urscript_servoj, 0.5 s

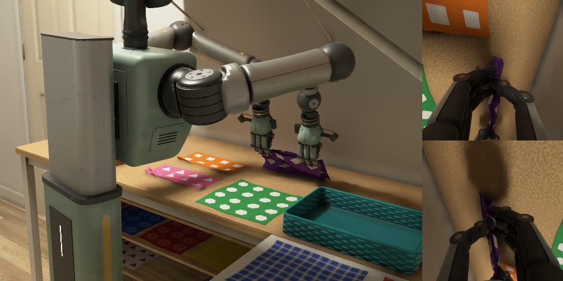R joints 105 27 -116 87 -60 0 -38, 666 -149 862, 31 5 -95, -94 -15 -31, 0, tips 0 -7 143, 23 4 144, 0 11 147, -23 5 145. L joints 108 7 -118 85 -65 2 -4, 633 32 863, 31 5 -95, 94 14 32, 0, tips 0 7 144, 23 -2 144, 0 -11 148, -23 -2 144. Torso joints 648. Base. Camera -648 -1022 1373, 66 69 -28, 73 -69 3
servoj([1.8401, 0.4673, -2.0209, 1.5207, -1.0557, 0.0040, -0.6604]) # right
rq_move(254) # right
set_thumb([0.000, -0.007, 0.143]) # right
set_index([0.023, 0.004, 0.144]) # right
set_middle([0.000, 0.011, 0.147]) # right
set_ring([-0.023, 0.005, 0.145]) # right
servoj([1.8846, 0.1226, -2.0613, 1.4761, -1.1302, 0.0267, -0.0652]) # left
rq_move(255) # left
set_thumb([0.000, 0.007, 0.144]) # left
set_index([0.023, -0.002, 0.144]) # left
set_middle([0.000, -0.011, 0.148]) # left
set_ring([-0.023, -0.002, 0.144]) # left
set_torso([0.648])
set_base([0.000, 0.000, 0.0000])

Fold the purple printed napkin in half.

servoj([1.8128, 0.5350, -2.0296, 1.6580, -1.0152, -0.1138, -0.6131]) # right
rq_move(255) # right
set_thumb([0.000, 0.000, 0.139]) # right
set_index([0.023, 0.003, 0.144]) # right
set_middle([0.000, 0.003, 0.144]) # right
set_ring([-0.023, 0.004, 0.144]) # right
servoj([1.8583, 0.1283, -2.0647, 1.5892, -1.1277, -0.0825, 0.0325]) # left
set_thumb([0.000, -0.003, 0.139]) # left
set_index([0.023, -0.001, 0.144]) # left
set_middle([0.000, 0.000, 0.144]) # left
set_ring([-0.023, -0.001, 0.144]) # left
set_base([0.000, 0.000, -0.0006])
